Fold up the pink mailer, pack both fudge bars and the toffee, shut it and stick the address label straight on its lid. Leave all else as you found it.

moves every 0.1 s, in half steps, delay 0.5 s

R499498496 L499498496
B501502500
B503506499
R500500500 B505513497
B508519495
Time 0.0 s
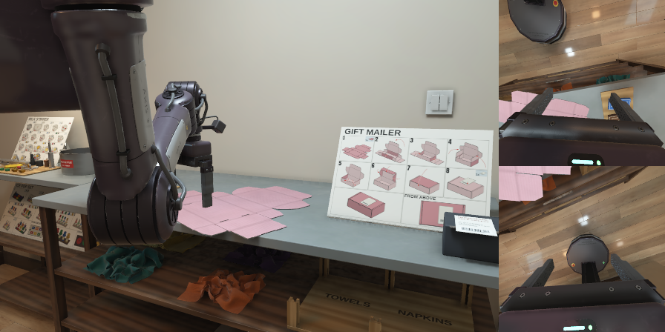C511 R469558438500600500573500432110e468534352 L395543515500600500427500568110e343440473

B511526494
B514531493
B516536492
B518540491
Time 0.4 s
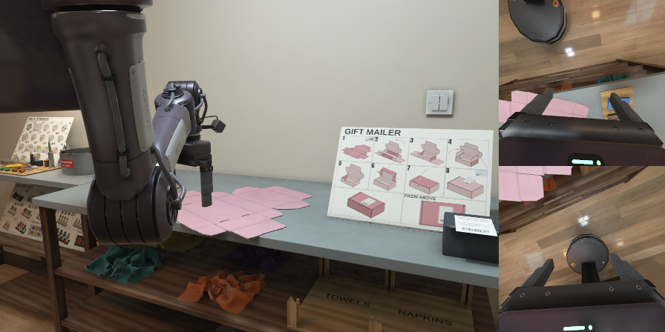C511 R468558441500600500573500432110e466534355 L394543518500600500427500568110e342440476

B519544490
B521548490
B522551489
B523552489
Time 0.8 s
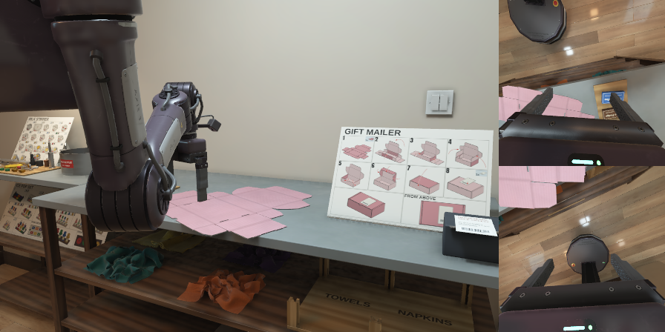C511 R464558453500600500572500430110e460534368 L392543532500600500428500570110e339440491

B523553488
B524554488
B524553488
B523552488
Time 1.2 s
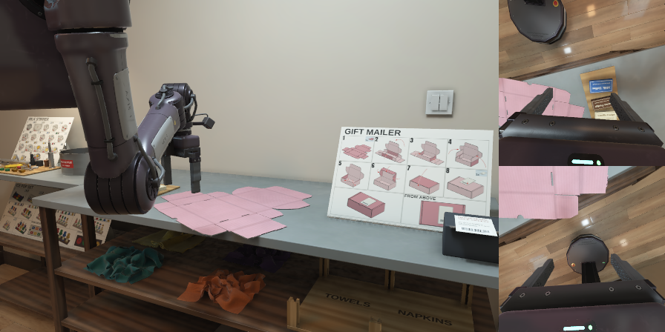C511 R458558472500600500569500428110e451534387 L388543553500600500431500572110e334440515

B522551489
B521548489
B519545490
B517541491
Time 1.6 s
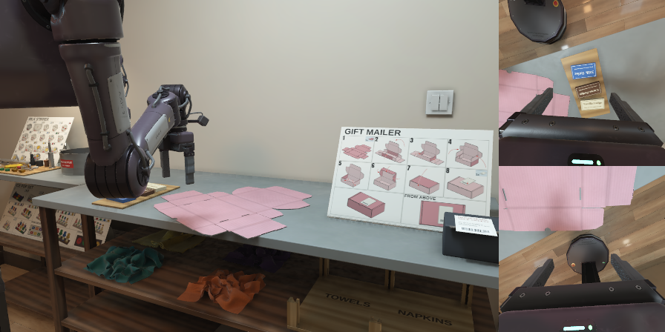C511 R451558498500600500566500425110e442534410 L385543581500600500434500575110e330440542

B516536492
B514531493
B511525494
B509519496
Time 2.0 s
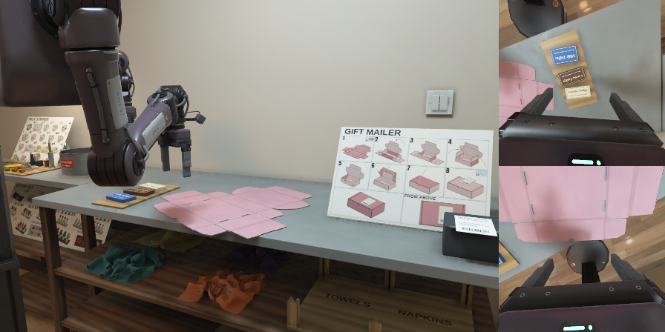C511 R446558518500600500564500423110e434534430 L383543603500600499436500577110e326440566

B506514497
B503508498
hold
L498496494
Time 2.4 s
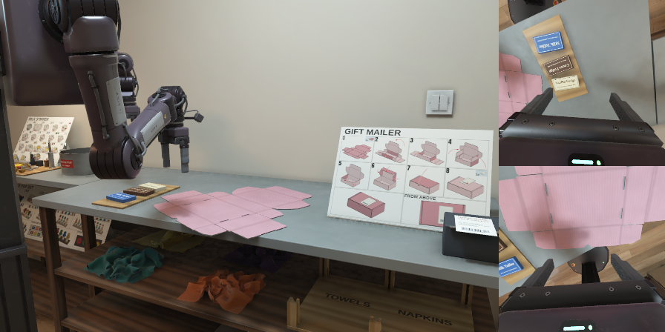C511 R444558530500600500562500422110e429534444 L382543617500600499438500578110e324440582

hold
hold
hold
hold
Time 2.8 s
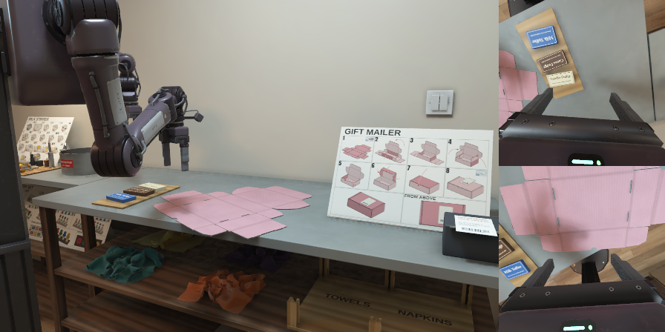C511 R443558533500600500562500421110e428534448 L382543620500600500438500579110e324440587

hold
hold
hold
hold
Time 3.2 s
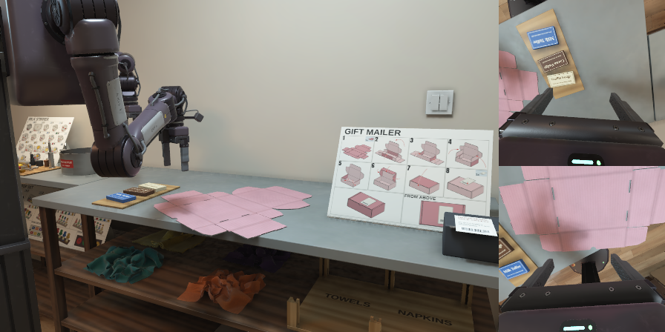C511 R443558532500600500562500421110e428534448 L382543620500600500438500579110e324440587

E493502
E472507
E444513
E425518
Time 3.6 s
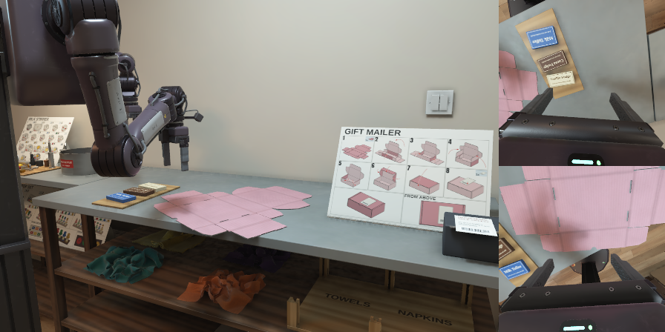C511 R443558532500600500562500421110e428534448 L382543620500600500438500579110e324440587

E426518
E449512
hold
hold
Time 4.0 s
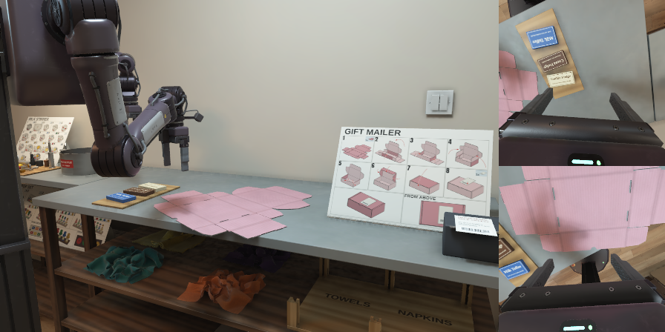C511 R443558532500600500562500421110e428534448 L382543620500600500438500579110e324440587

hold
hold
hold
hold
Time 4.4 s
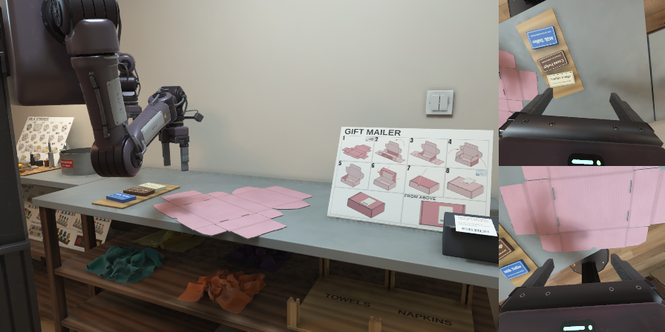C511 R443558532500600500562500421110e428534448 L382543620500600500438500579110e324440587

hold
L497498497
L496498498
L493500501500502497500
L488502502499506496500
L486506501499506496500
L486508501501508494500
L486510501501510492500
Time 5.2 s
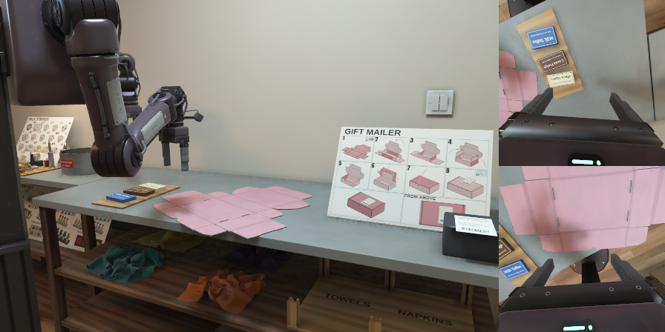C511 R443558532500600500562500421110e428534448 L382543620500600500438500579110e324440587

L489514499498512491500
L492520496498514491500
L495526491498516488500e479530494
L503528487499520486500e475542492
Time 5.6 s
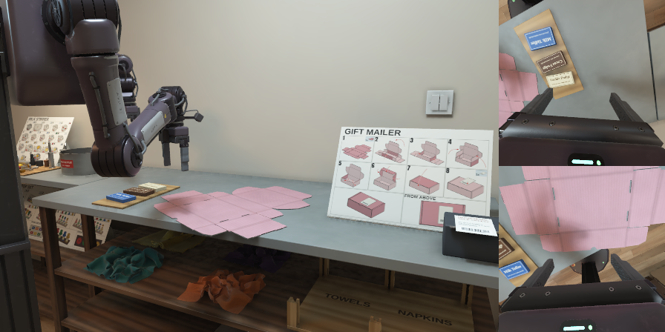C511 R443558532500600500562500421110e428534448 L379545621504600499442503582110e320443585

L510532481499524486500e482550494
L522536477499528486500e489556499
L536538471500532484500e497562503
L546538468502534483500e503560503
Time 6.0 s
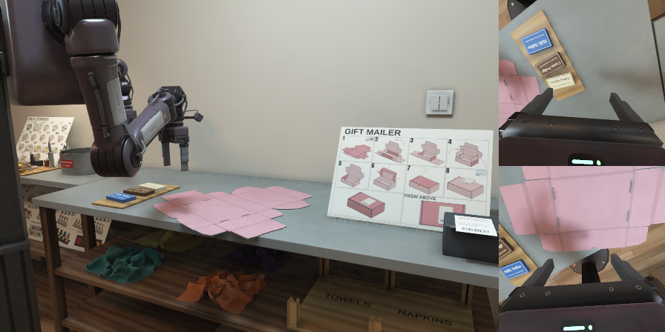C511 R443558532500600500562500421110e428534448 L378550621512599497452509587110e315449584

L561536464500538482500e511560504
L570532459503542482500e522560508
L580526458505544481500e529554510
L581524454506546482500e540552514
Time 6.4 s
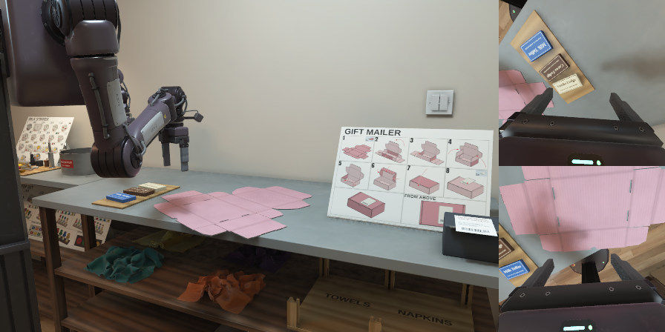C511 R443557532500600500562500421110e428534448 L382557618521598493470513594110e312460583

L589516454510550481500e547544516
L589510454512550483500e549532516
L589504454513550484500e556528519
L587500458516550485500e558522517
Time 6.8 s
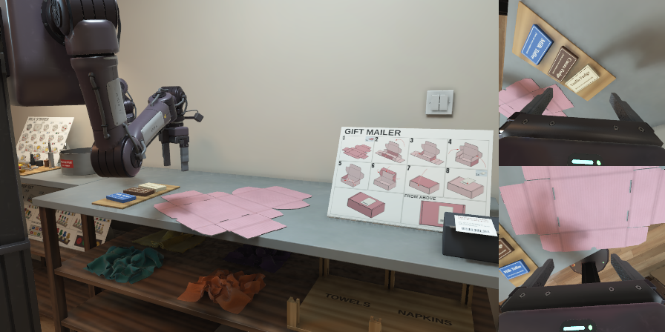C511 R443558532500600500562500421110e428534448 L398566609532594485507514599110e316472585

L579494461517548486500e557512516
L573490463517546486500e557504516
L567488469518544488500e555500514
L558488473520542489500e554496513
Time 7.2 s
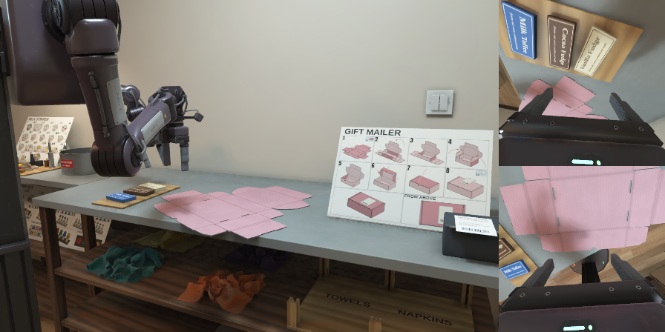C511 R443558532500600500562500421110e428534448 L418569599537591479545502589110e327480588

L550486480519538492500e550490511
L543486483518534493500e546490509
L537486485516530495500e539488507
L528488487515524496500e536488507
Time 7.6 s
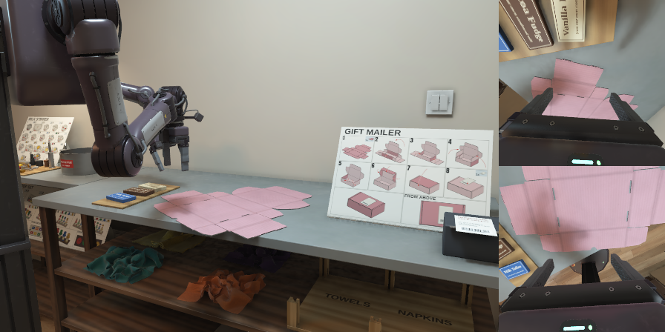C511 R443558532500600500562500421110e428534448 L433568592538590477571488569110e340481592

L522490492512518498500e527488504
L515492493509514498500
L509494495506510498500
hold
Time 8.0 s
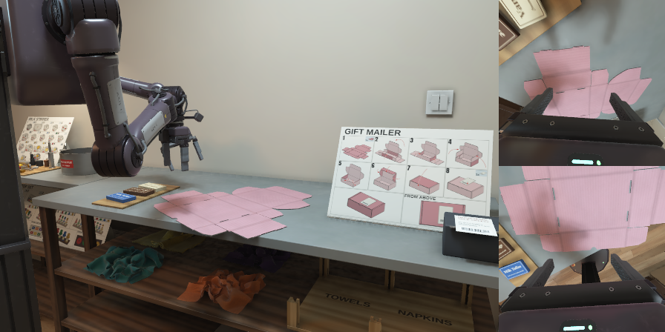C511 R443558532500600500562500421110e428534448 L445565588537591479587474541110e349479594

L500498497
hold
hold
hold
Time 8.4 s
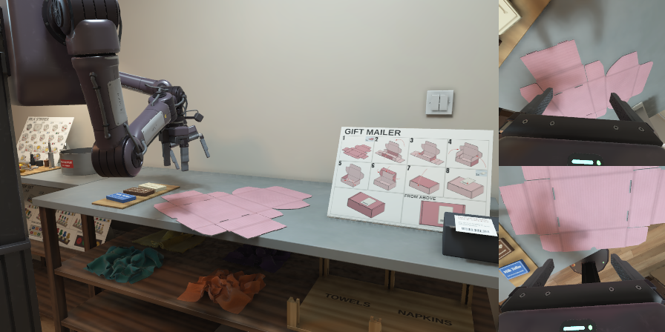C511 R443558532500600500562500421110e428534448 L449564587536591481591470528110e353477595

hold
L499496496
L498496494
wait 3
R550502488503490487500 L503500500501498504460
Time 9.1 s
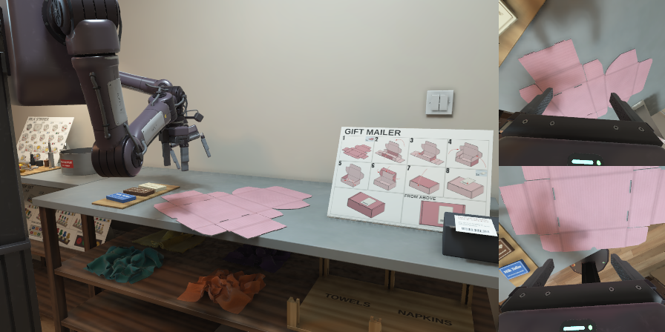C511 R443558532500600500562500421110e428534448 L449564587536591481591470528110e353477595

R599506476507482474500 L505502503503496507460
R618508471507478471500 L507502502503496507460
R618506471507478471500 L506502501502496509500
R615504473507478471500 L504502505502496509460
R613504475509478470500 L502502506503496507460
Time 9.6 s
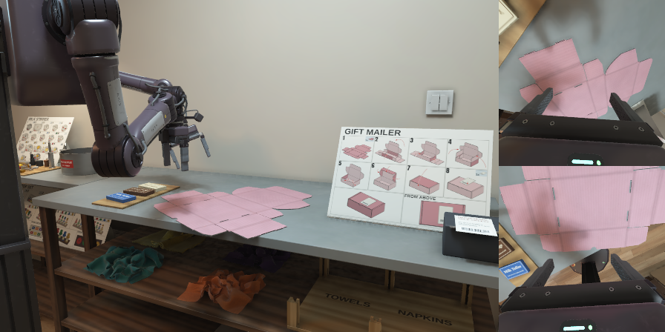C511 R447558532504600501564498423110e430534447 L449564587535592482591471529110e354477595

R612504476509478470500 L501502507503496507460
R613504475507478471500 L503502503502496509460
R613504475507480471500 L505502503502496509460
R609504476507478471500 L505502503502496509500
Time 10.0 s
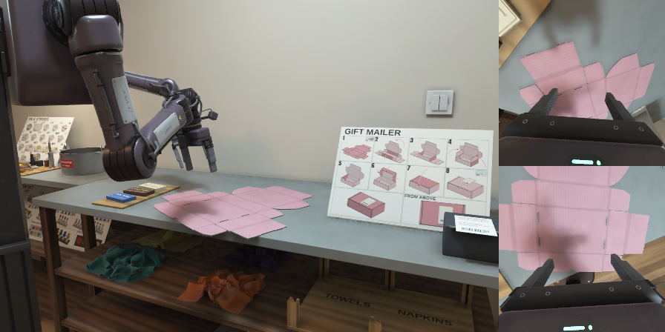C511 R474560526525596508575486435110e441533436 L451564589530594484592476531070e359477595

R593502478503468475500 L504502505503496507500
R571500483496456480500 L503502503503496507500
R538498490487440487500 L502502506502496509500
R512494496478428492500e482512532 L502502506502496509500
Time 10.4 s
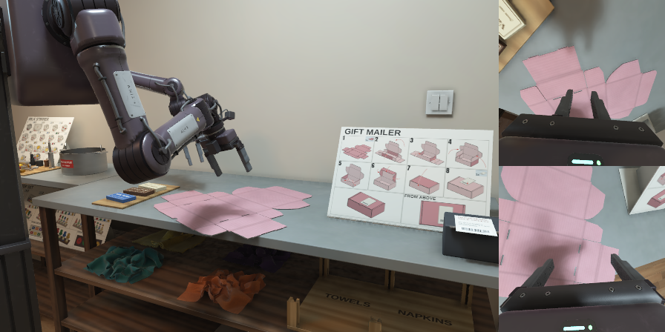C511 R499561521544588520580472447110e451530424 L452565590524596487592481534013e364477594

R500496497472422494500e496510552 L502502506503494507500
R502496499472422494478 L502504506503494507500
R502498496472422494500 L504504505502496509500
R502496493473424496460 L504502505502496509500
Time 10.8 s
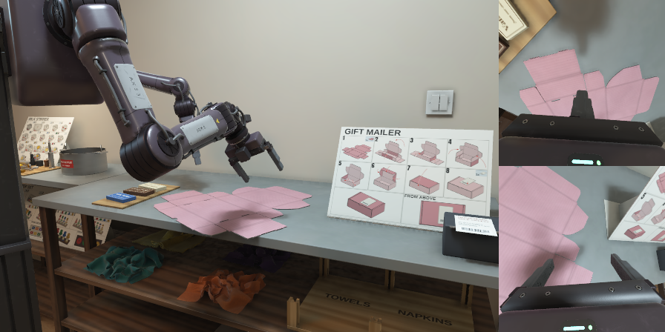C511 R516561518547582533588458478110e453528419 L453566592518598489592487536000e369477593

R502498496476440499460e568464540 L503500503503498507500
R502500496480458501460e598438497 L501500502502498506500
R502504490481466502460e608422474 L500500500501498504500
R503510485481474508460e598414485 L500500500503498503500
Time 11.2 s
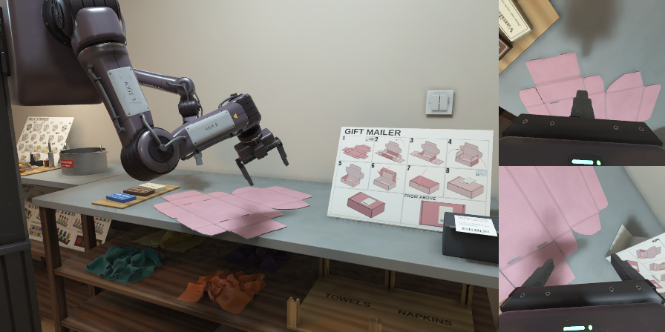C511 R516561518529587539580455540110e455529430 L454567594513599492591492540000e375477592

R506518482477492516460e590404506 L500498500503498503500
R508524478472506520460e578400529 L498500501500498503500
R510526477472510520460e560406549 L500502503500498503500
R511524478472512520466e542416564 L500500503501498504500
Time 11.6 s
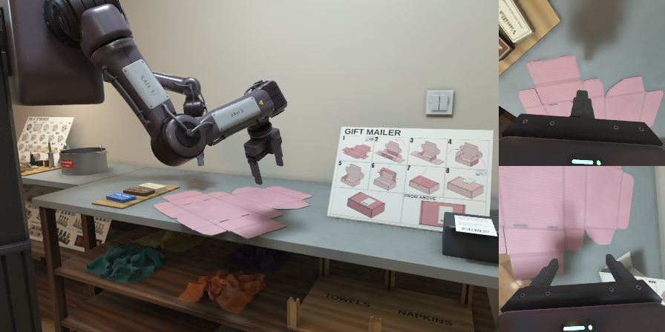C511 R517561517517593534560463571077e474517431 L455568595508599493591496541000e379477591

R509512482481510515500e523444556
R504502492e508478529
R496500495
hold
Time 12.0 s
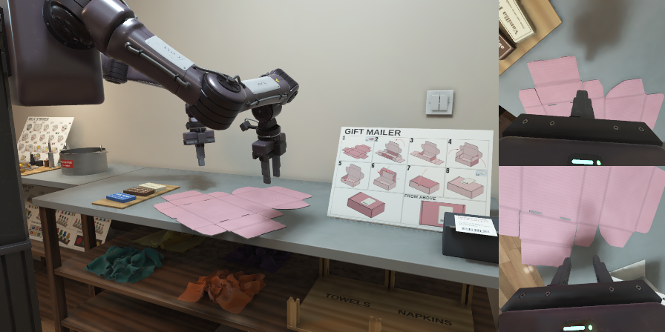C511 R519567513502599514561488578020e491496435 L455568595506600494590498543000e381477590

hold
L497500500
L497502500
R496498501 L496504501
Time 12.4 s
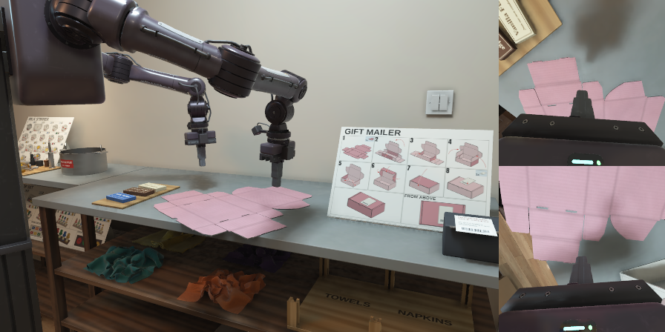C511 R521569511495600506565499576000e494489440 L455569595504600494590499543000e382476590

L496502501
hold
hold
R497498497
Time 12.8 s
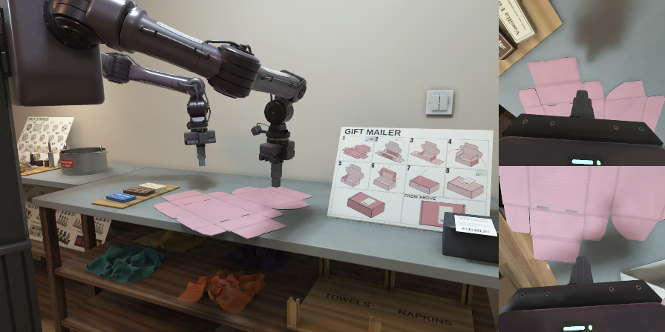C511 R520569511495600506565498576000e494489440 L455568595504600494590499543000e382477590

hold
R497508497e499508511 L499508498e510506497
R496524498e499524511 L499524498e510522497
R496540498e497538513 L497538497e509540495
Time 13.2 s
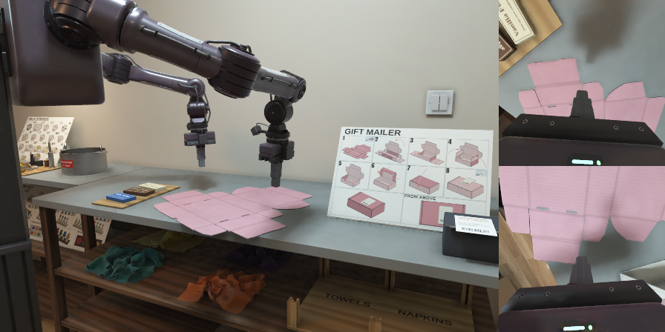C511 R520569511496600506565498576000e494489440 L455569596504600494590499543000e382477590

R499548498e497540513 L496546498e511544494
R499542498e499536511 L497542500e511540494
R497532500e500534510 L499534498e510536497
R497526500e500534510 L497528497e509534498
R497518497e502528509 L496516498e504528499
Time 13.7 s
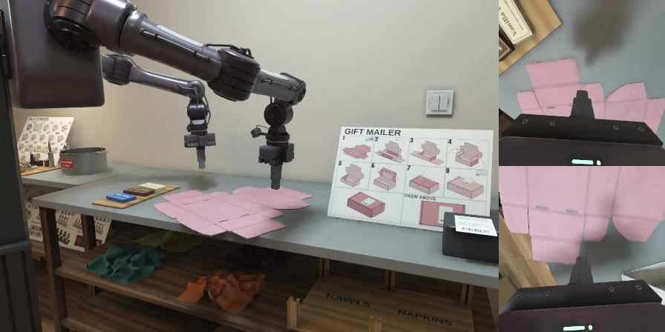C511 R520574511495600506565498576000e493494441 L455574596504600494590499543000e382481589

Re502512509
L499498498
hold
hold
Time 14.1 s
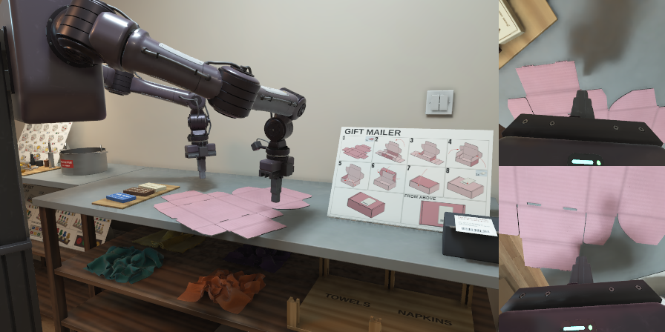C511 R520582511495600506565498576000e493503441 L455582596504600494590499543000e383489589

hold
R513524513493500495500e498490548 L513524510507500505500
R529546523488500492500e490488583 L528546521512500508500
R530542522488500492500 L528546519511500507500
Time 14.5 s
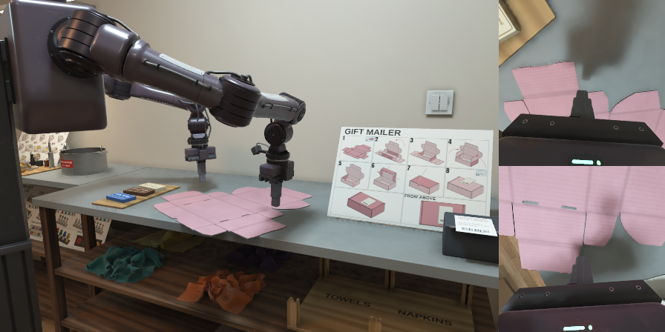C511 R520583511496600506565498576000e494504440 L455584596504600494590499543000e382491590

R520534512492500494500 L519534513507500505500
R505524503 L504522505504500502500
R497516497 L496516498
R495514497 L495514497
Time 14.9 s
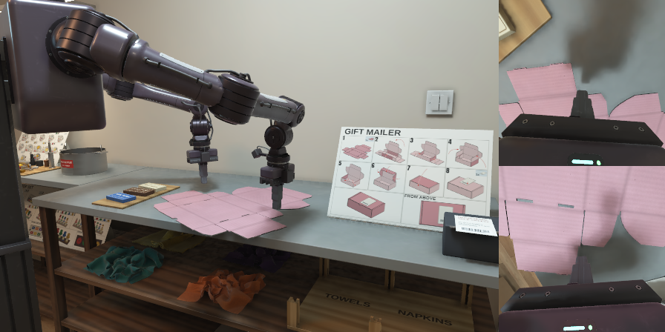C511 R523589514498600501565500576000e493503449 L458589598501600498590500543000e390493585

R496514498 L497514497
R496514498 L497516497
hold
hold
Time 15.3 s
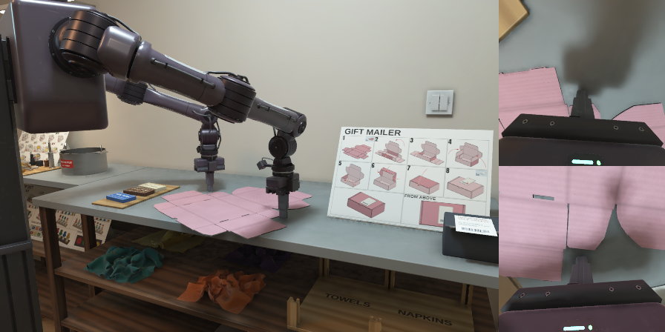C511 R526596516501600498565501576000e490504455 L461595600499600502590500543000e396496581

R494508502 L499510493
R491504505 L502504490
R488502510 L506504485
R483504517 L511504478
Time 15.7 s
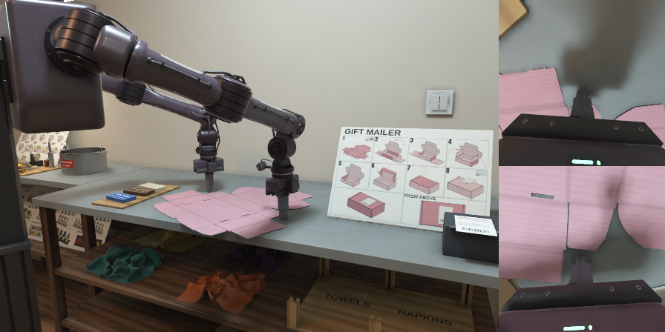C511 R526596516502600499565500576000e490504457 L461595600499600502590500543000e397496580

R481504518 L514504473
R480502516 L509504480
R484500513 L507500484
R491494505 L506496485
